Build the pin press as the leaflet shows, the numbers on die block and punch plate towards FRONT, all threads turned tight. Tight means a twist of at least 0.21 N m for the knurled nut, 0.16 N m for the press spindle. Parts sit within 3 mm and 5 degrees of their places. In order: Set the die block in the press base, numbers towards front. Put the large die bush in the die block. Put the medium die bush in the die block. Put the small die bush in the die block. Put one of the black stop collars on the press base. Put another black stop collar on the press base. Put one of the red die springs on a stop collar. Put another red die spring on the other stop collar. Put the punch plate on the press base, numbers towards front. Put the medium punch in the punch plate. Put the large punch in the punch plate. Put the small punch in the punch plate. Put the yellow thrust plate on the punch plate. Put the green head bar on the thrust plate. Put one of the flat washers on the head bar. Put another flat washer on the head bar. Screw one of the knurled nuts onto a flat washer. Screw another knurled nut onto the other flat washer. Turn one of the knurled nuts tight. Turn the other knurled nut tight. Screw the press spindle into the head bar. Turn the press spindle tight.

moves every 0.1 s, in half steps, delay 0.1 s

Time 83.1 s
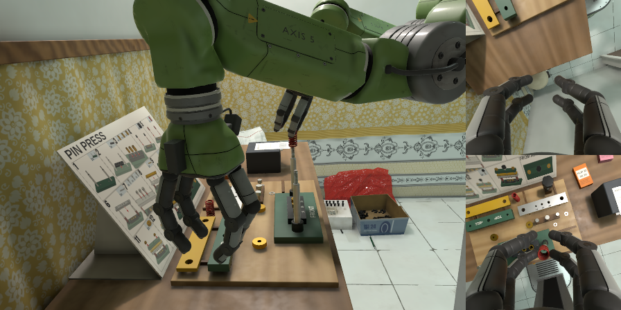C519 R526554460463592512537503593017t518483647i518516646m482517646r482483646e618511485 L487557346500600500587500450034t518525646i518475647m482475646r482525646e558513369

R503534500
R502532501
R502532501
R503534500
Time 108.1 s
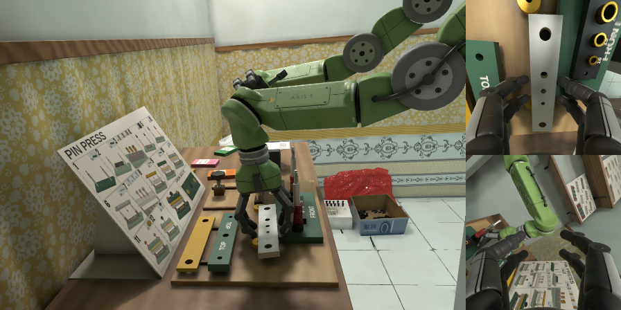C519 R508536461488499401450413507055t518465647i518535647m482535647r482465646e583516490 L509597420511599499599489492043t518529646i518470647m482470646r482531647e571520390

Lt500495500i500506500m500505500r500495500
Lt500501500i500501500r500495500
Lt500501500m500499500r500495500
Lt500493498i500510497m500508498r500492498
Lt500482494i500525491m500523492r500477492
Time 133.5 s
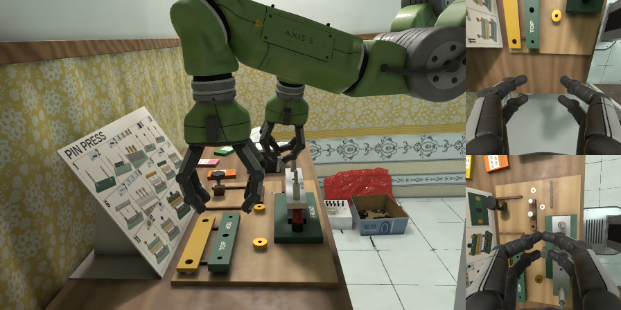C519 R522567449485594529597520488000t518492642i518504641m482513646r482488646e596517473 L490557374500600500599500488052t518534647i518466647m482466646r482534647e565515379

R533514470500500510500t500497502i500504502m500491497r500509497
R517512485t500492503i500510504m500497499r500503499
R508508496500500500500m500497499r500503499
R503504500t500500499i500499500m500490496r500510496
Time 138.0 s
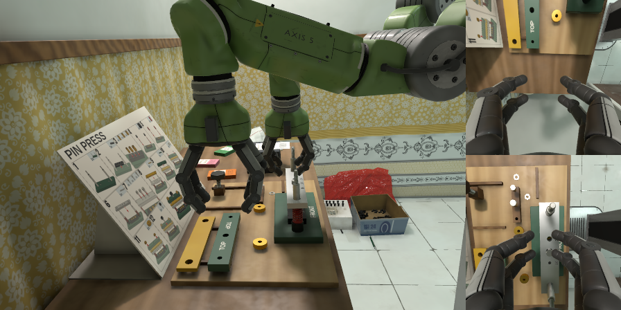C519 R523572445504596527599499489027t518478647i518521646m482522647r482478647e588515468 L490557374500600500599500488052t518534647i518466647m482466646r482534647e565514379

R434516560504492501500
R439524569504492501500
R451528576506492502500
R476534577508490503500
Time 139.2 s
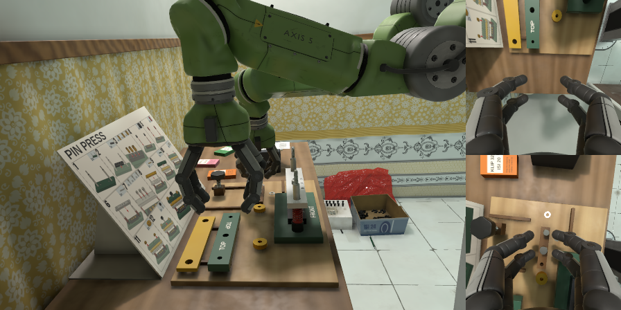C519 R508585474500594534600500501028t518478647i518522646m482522647r482478647e582521473 L490558374500600500599500488052t518534647i518466647m482466646r482534647e565514379

R503528500
R501532498
R500528500
R500516500
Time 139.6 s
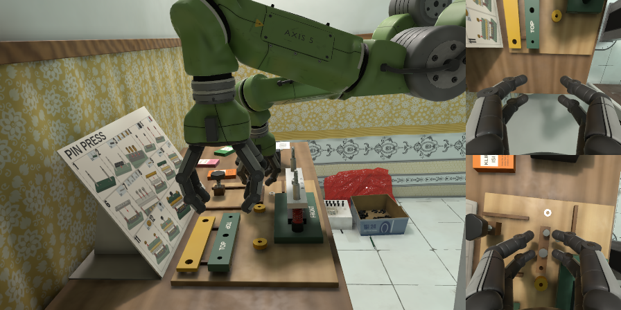C519 R508591474500594535600499501028t518478647i518522646m482522647r482478647e582522472 L490557374500600500599500488052t518534647i518466647m482466646r482534647e565514379

hold
hold
Rt500503500i500498500m500497500r500503500
Rt500505500i500495500m500495500r500505500
Rt500505500r500505500
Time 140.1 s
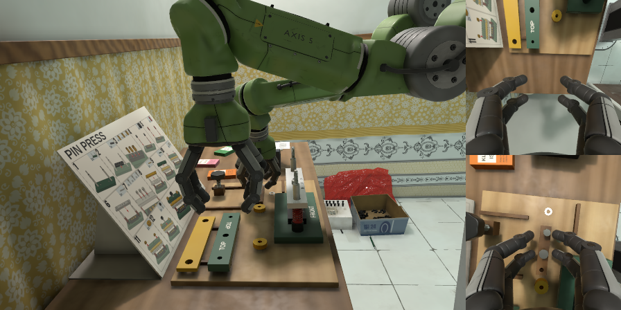C519 R508592474500594534600500501027t518478647i518522646m482522647r482478647e582523472 L490558374500600500599500488052t518534647i518466647m482466646r482534647e565514379

Rt500505500i500495500m500495500r500505500
Rt500502500i500498500m500498500r500502500
Rt500506498i500491497m500491497r500509497
Rt500502500i500498500m500498500r500502500
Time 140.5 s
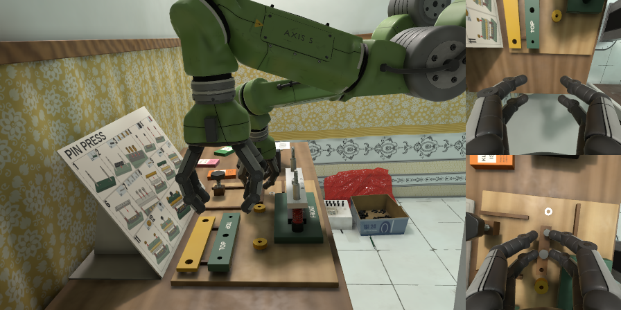C519 R508592474500594534600500501016t518485647i518516646m482516647r482484647e582523472 L490558374500600500599500488052t518534647i518466647m482466646r482534647e565514379

Rt500504499i500495498m500494498r500506498
Rt500508497i500489496m500486495r500514495
Rt500511495i500484493m500481492r500519492
Rt500496502i500504503m500500501r500501501
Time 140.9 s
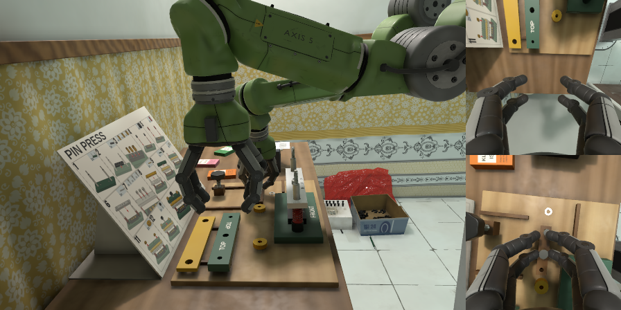C519 R508592474500594534600500501004t518490645i518510644m482514646r482486646e582523472 L490557374500600500599500488052t518534647i518466647m482466646r482534647e565514379

Rt500493503
hold
Ri500504501
Rm500498499r500502499
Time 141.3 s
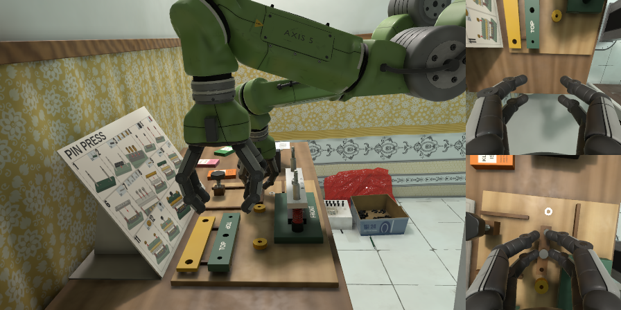C519 R508592474500594534600500501009t518487646i518512647m482515647r482485647e582523472 L490557374500600500599500488052t518534647i518466647m482466646r482534647e565514379

hold
hold
Rm500497499r500502499
R502496501
R503486500
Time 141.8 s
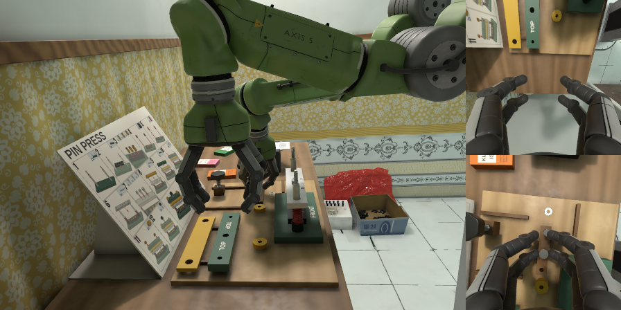C519 R508592474500594534600500501012t518486647i518514647m482515647r482485647e582523472 L490558374500600500599500488052t518534647i518466647m482466646r482534647e565514379

R503472500r500503499
R504458501m500497499
R503444500499500502500m500496499
R512428491500500503500
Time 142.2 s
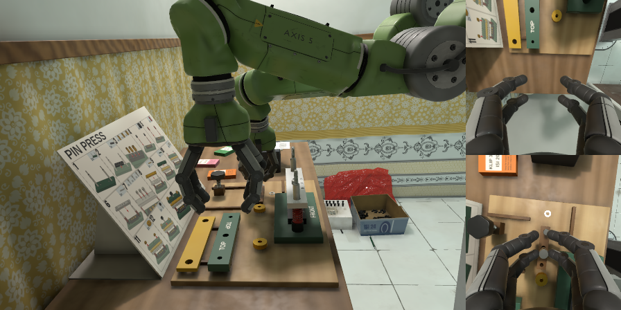C519 R508585474499594534600500501012t518486647i518514647m482515647r482485647e583522473 L490558374500600500599500488052t518534647i518466647m482466646r482534647e565514379

R520414480501500506500r500504498
R534414466501500511500m500496499
R547422455501502516500
R557434443501502518500
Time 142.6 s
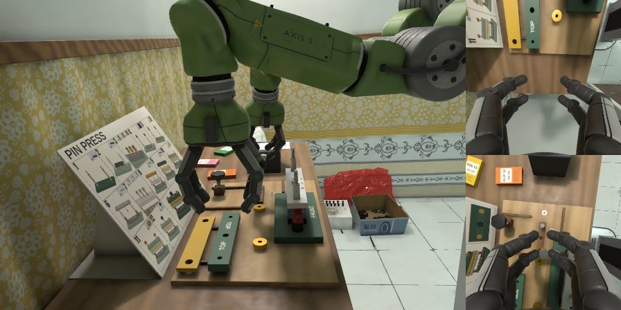C519 R513568468492594534600508501012t518486647i518514647m482515647r482485646e588519473 L490558374500600500599500488052t518534647i518466647m482466646r482534647e565514379

R562448436503500520500
R562464436501500521500r500504499
R559482440500502520500m500495498
R545518454499502514500r500505499
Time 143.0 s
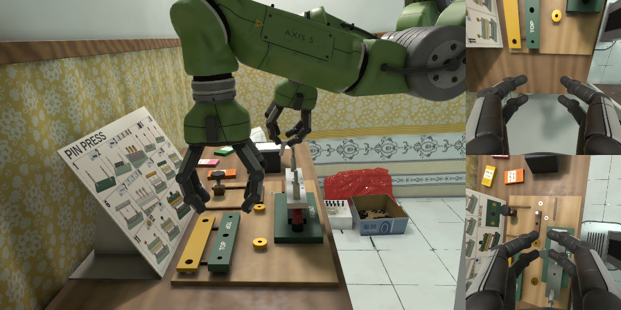C519 R525557455477591535597524501012t518486647i518514647m482515647r482485646e600517476 L490557374500600500599500488052t518534647i518466647m482466646r482534647e565514379

R530552470499500507500
R517558485500500503500
R506544495
R503526500
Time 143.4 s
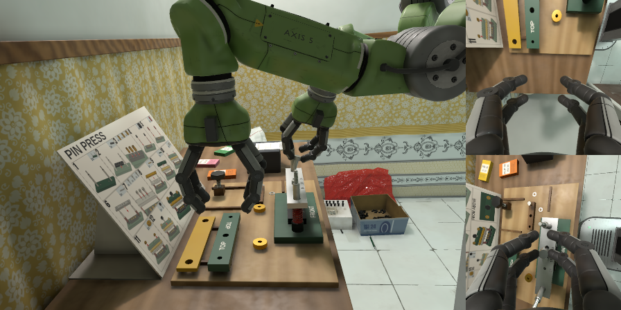C519 R531567449472589536596529501012t518486647i518514647m482514647r482485647e605519478 L490557374500600500599500488052t518534647i518466647m482466646r482534647e565514379

R503512500
R503504500m500495498r500506498
hold
hold
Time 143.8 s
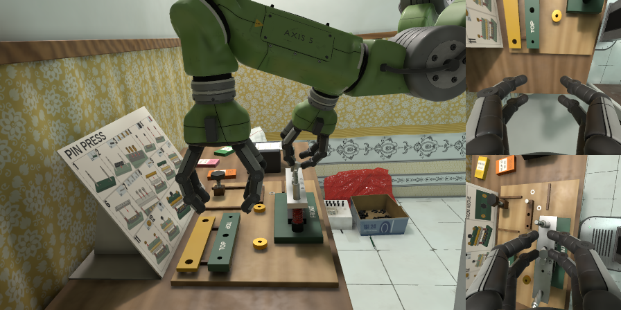C519 R531570449472589536596529501012t518486647i518514647m482514647r482485647e605520478 L490557374500600500599500488052t518534647i518466647m482466646r482534647e565514379

R503502502499500502500
R503504502
R503506502
Rr500506498
R503502500m500494498
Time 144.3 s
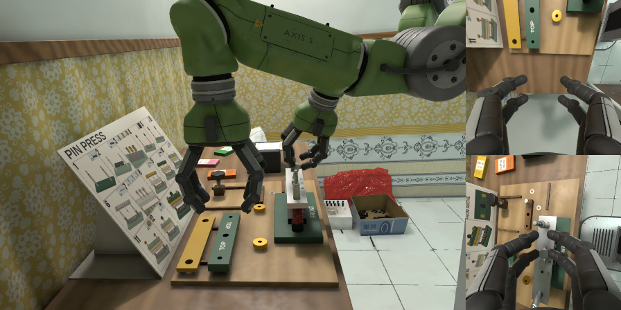C519 R531571449472589535595530500012t518486647i518514647m482514647r482485647e605520479 L490558374500600500599500488052t518534647i518466647m482466646r482534647e565514379

R504500501r500507497
R507500501
R504500501500500497500
R497498500500500487500
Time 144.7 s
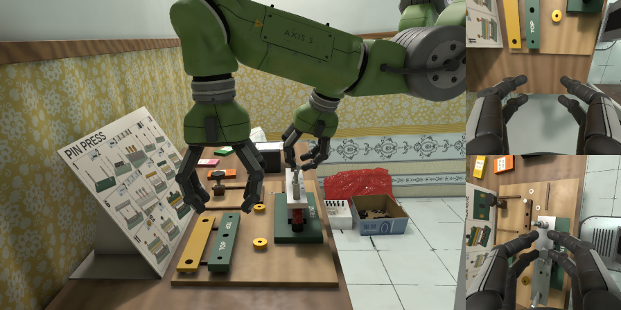C519 R531571449472589535595530500012t518486647i518514647m482514647r482486646e606520479 L490558374500600500599500488052t518534647i518466647m482466646r482534647e565514379

R490498500500500474500
R486500499500500470500
R484500501500500470500
R489502501500500474500m500493498
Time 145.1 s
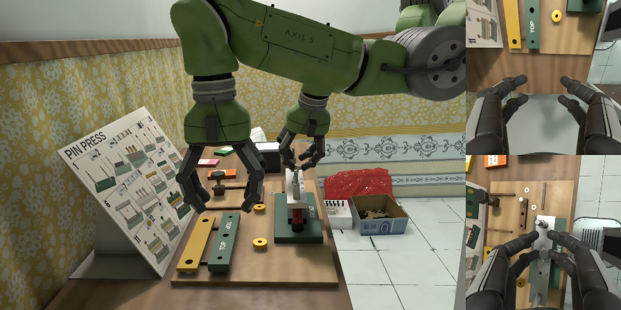C519 R530571449486593535599515500012t518486647i518514647m482515647r482486646e599518474 L490557374500600500599500488052t518534647i518466647m482466646r482534647e565514379

R492500501499500482500r500506498
hold
R502498501
hold
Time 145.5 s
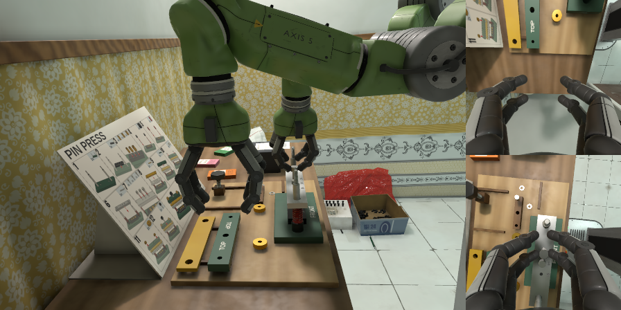C519 R528572449499594535600500500012t518486647i518514647m482515647r482486646e593516470 L490558374500600500599500488052t518534647i518466647m482466646r482534647e565514379

hold
hold
Rr500507499
R500502500m500492497
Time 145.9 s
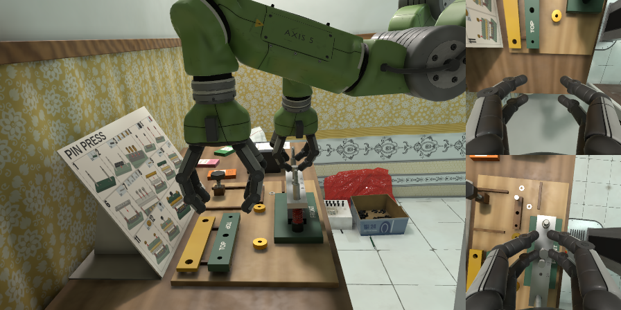C519 R528572449499594535600501500012t518486647i518514647m482515647r482486646e593516470 L490557374500600500599500488052t518534647i518466647m482466646r482534647e565514379

R502512501
R502520501
R503518500r500507497
R503512500t500497500i500503500m500496498r500504497
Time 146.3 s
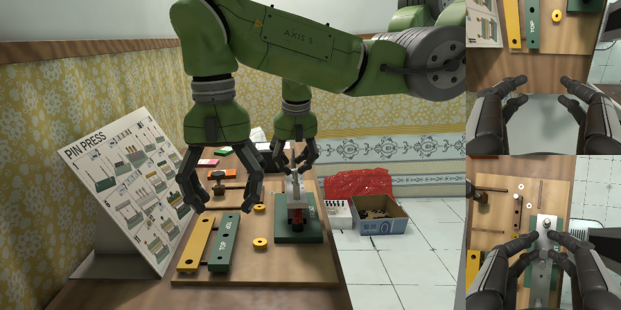C519 R528574449499594535600501500012t518486647i518514647m482514647r482486648e592517470 L490558374500600500599500488052t518534647i518466647m482466646r482534647e565514379

Rt500493500i500507500m500501498r500499497
Rm500502498r500498497
R502500501m500503498r500497498
Rm500503499r500497499
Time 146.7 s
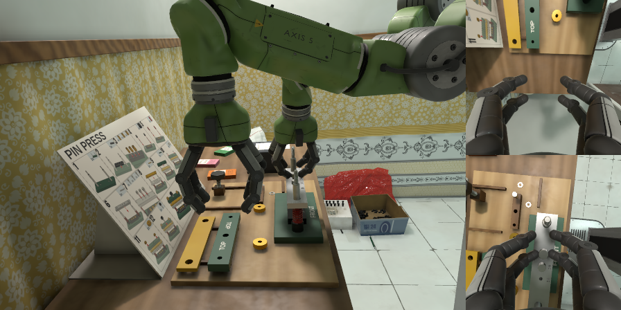C519 R528576449499594535600501500022t518480647i518519647m482515645r482484645e593517470 L490558374500600500599500488052t518534647i518466647m482466646r482534647e565514379

Rm500504501r500496501
Rm500504502r500496502
hold
hold
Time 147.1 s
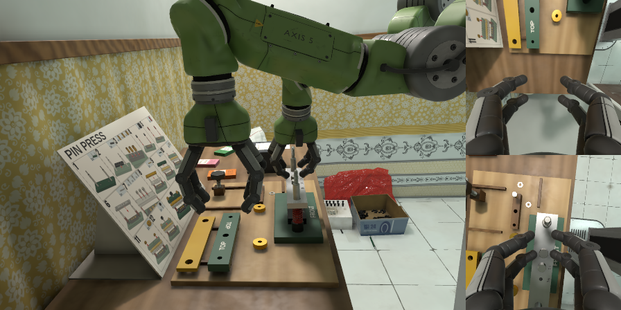C519 R528576449499594535600501500026t518479647i518521647m482520646r482480646e593518470 L490558374500600500599500488052t518534647i518466647m482466646r482534647e565514379

hold
R502480501 L500496477
R502458501 L497492455
R503434502e497486498 L495496448e492494491
R499420507e494472498 L494502455e488500486
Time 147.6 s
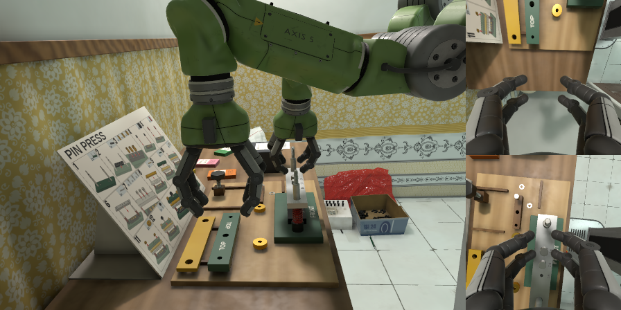C519 R528572449499594535600501501026t518479647i518521647m482520646r482479646e593516470 L490557369500600500599500488052t518534647i518466647m482466646r482534647e564514377

R488426526e492458501 L498502473e492506494
R479448547i500499500 Le497502498
R467482568t500501500m500499500r500501500
R459512582
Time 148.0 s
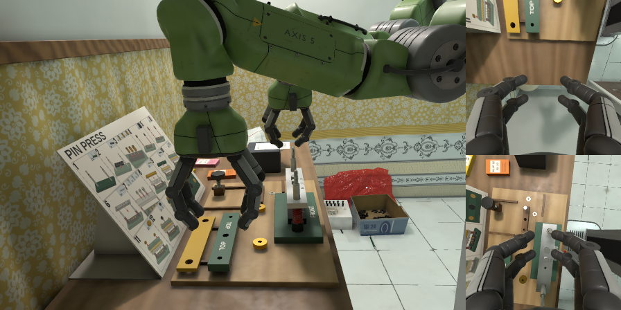C519 R525557454499594535600501500026t518479647i518521647m482521646r482479646e592510471 L489558362500600500599500488052t518534647i518466647m482466646r482534647e563514375

R458530587500500500500
R458540584
R461552576
R467562566
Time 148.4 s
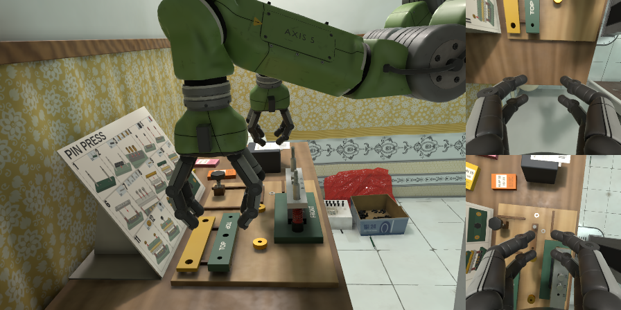C519 R516563472500594534600500500024t518480647i518520647m482520646r482480646e589515473 L489557363500600500599500488052t518534647i518466647m482466646r482534647e563514376

R478576548
R486584532
R495570516500498503500
R499548504
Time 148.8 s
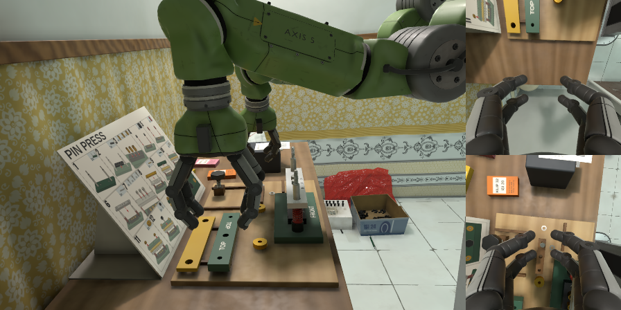C519 R510579483500594534600499500024t518480647i518520647m482520646r482480646e586520475 L489557363500600500599500488052t518534647i518466647m482466646r482534647e563514376

R503524500
hold
R503500500
hold
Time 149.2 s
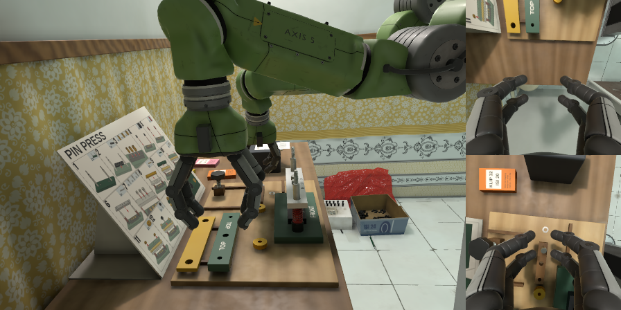C519 R510585483499594534600500501024t518480647i518520647m482520646r482480646e586522475 L489557363500600500599500488052t518534647i518466647m482466646r482534647e563514376

hold
hold
R501514498
R501528498
R503532500
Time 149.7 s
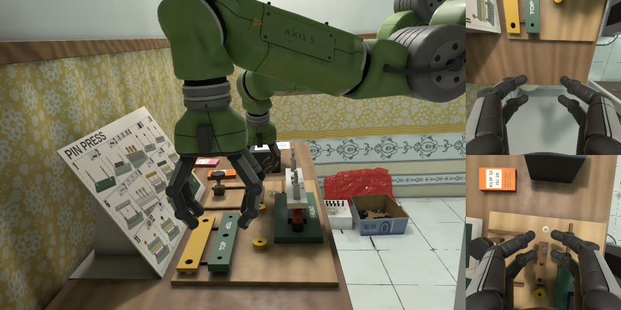C519 R509586483499594534600501501024t518480647i518520647m482520646r482480646e586522475 L489557363500600500599500488052t518534647i518466647m482466646r482534647e563514376

R502528501
R502516501
R503504500500500500500
hold
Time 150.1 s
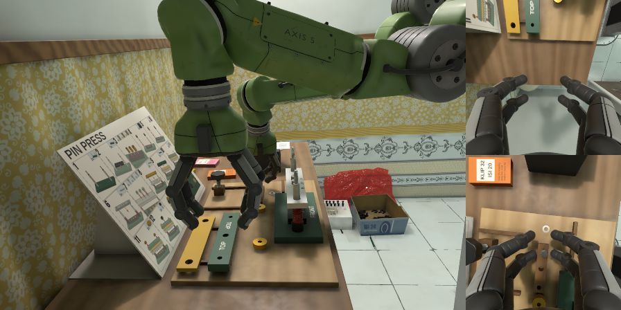C519 R509592483499594534600500501024t518480647i518520647m482520646r482480646e585523475 L489558363500600500599500488052t518534647i518466647m482466646r482534647e563514376

Rt500503500i500497500m500498500r500502500
Rt500505500i500495500m500496500r500504500
Rt500505500i500495500
Rt500505500i500495500m500496500r500504500
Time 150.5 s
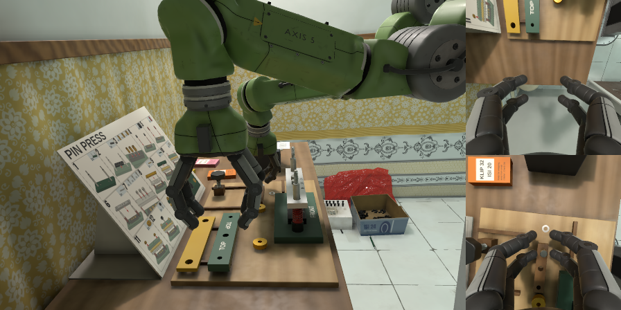C519 R510592483499594534600500501017t518484647i518517647m482517646r482482646e585523475 L489557363500600500599500488052t518534647i518466647m482466646r482534647e563514376

Rm500496500r500504500
Rr500504500
Rt500504498i500493497m500495498r500505498
Rt500501500i500499500m500499500r500501500
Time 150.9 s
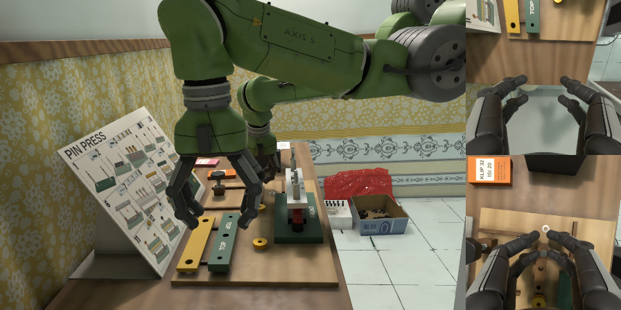C519 R509592483499594534600500501009t518488647i518513647m482514646r482486646e585523475 L489557363500600500599500488052t518534647i518466647m482466646r482534647e563514376

Rt500503499i500496499m500496499r500504499
Rt500505498i500493497m500491497r500509497
Rt500499501i500502501m500499501r500501501
Rr500501501
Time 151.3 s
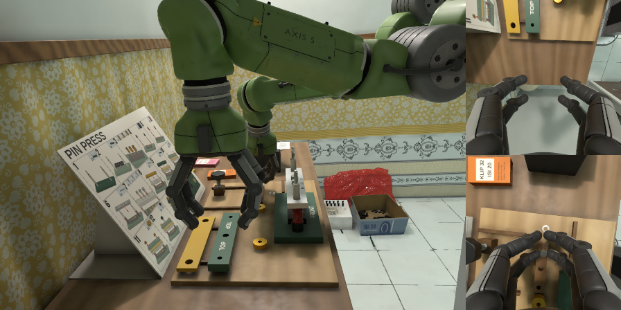C519 R509592483499594534600500501000t518492645i518507644m482512646r482487646e585523475 L489557363500600500599500488052t518534647i518466647m482466646r482534647e563514376

hold
R502500501
Rt500499500m500498499r500502499
hold
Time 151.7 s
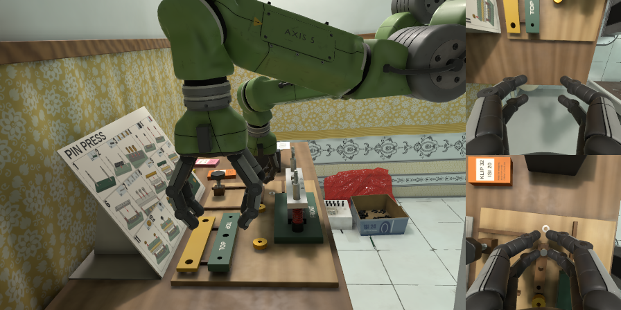C519 R509592483499594534600500501007t518489647i518512647m482513647r482487647e585523475 L489557363500600500599500488052t518534647i518466647m482466646r482534647e563514376

Rr500502499
Rt500498500i500502500m500500499r500500499
Rt500492500i500508500m500507499r500493499
Rm500508499r500492499
hold
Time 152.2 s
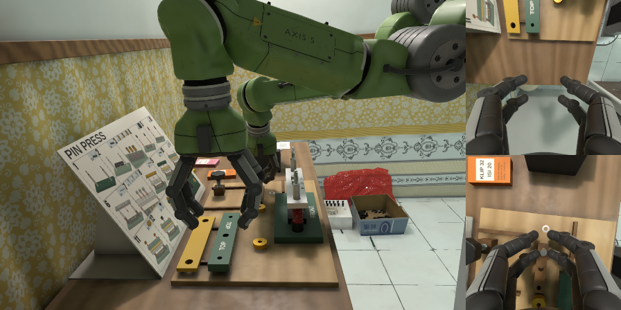C519 R509592483499594534600500501016t518483647i518516647m482516646r482484646e585523475 L489557363500600500599500488052t518534647i518466647m482466646r482534647e563514376

Rm500503501
Rr500499501
hold
Rm500499500
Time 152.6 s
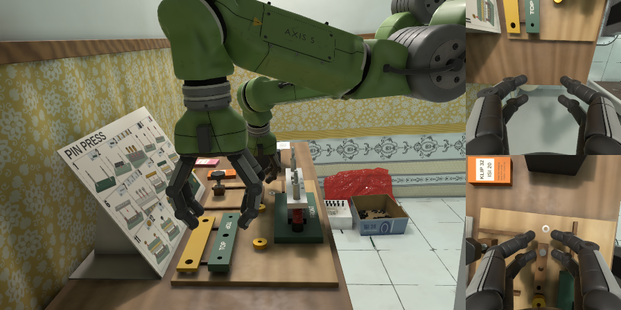C519 R509592483499594534600500501024t518480647i518520647m482521647r482479646e585523475 L489557363500600500599500488052t518534647i518466647m482466646r482534647e563514376

Rr500501500
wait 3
R500498503
R498498506t500503500i500497500m500496500r500503500
Rt500505500i500495500m500494500r500505500
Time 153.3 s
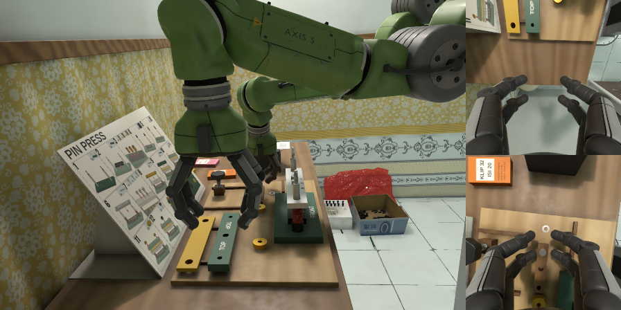C519 R509592483499594534600500501024t518480647i518520647m482520647r482480647e585523475 L489557363500600500599500488052t518534647i518466647m482466646r482534647e563514376

Rt500505500i500495500r500505500
R502500501t500505500i500494500m500495500r500505500
Rt500503499i500495498m500495498r500505498
Rt500509497i500487495m500486495r500513495
